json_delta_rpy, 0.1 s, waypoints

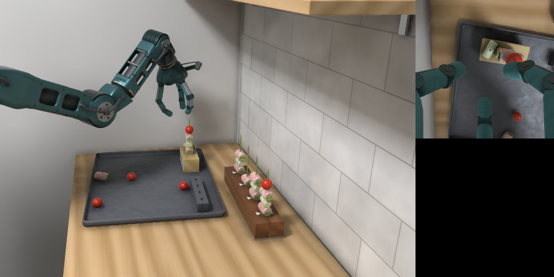R 591 359 184, 21 -1 -98, -41 -91 -8, 51, tips 0 -35 152, 29 17 152, -29 17 152. Base. Camera 355 -980 587, 22 91 -35, 97 -24 1

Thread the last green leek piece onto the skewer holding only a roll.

{"arm": {"position": {"x": 21.8, "y": 5.0, "z": -10.0}, "rotation": {"roll": -1.1, "pitch": 5.4, "yaw": -0.3}, "grip": 0.37, "thumb": {"thumb_x": 0.0, "thumb_y": -0.9, "thumb_z": 0.0}, "index": {"index_x": 1.3, "index_y": 1.1, "index_z": -0.1}, "middle": {"middle_x": -1.3, "middle_y": 1.1, "middle_z": -0.1}}}
